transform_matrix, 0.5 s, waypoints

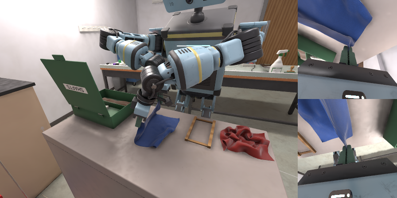R 357 -102 91, -22 0 -97, 0 -100 0, 2. L 573 -102 90, 0 -34 -94, 94 31 -12, 2. Base. Camera 943 169 420, -78 -45 -44, -48 88 -5
right matrix: 0.975 -0.001 -0.224 0.357 -0.001 -1.000 0.001 -0.102 -0.224 -0.001 -0.975 0.091; gripper: 0.002
left matrix: -0.329 0.944 -0.004 0.573 0.887 0.308 -0.343 -0.102 -0.322 -0.116 -0.939 0.090; gripper: 0.002
base: 0.000 0.000 0.000

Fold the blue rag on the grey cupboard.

right matrix: 0.976 0.004 -0.220 0.358 0.005 -1.000 0.005 -0.081 -0.220 -0.006 -0.976 0.071; gripper: 0.000
left matrix: -0.334 0.943 -0.011 0.574 0.889 0.311 -0.336 -0.081 -0.314 -0.122 -0.942 0.071
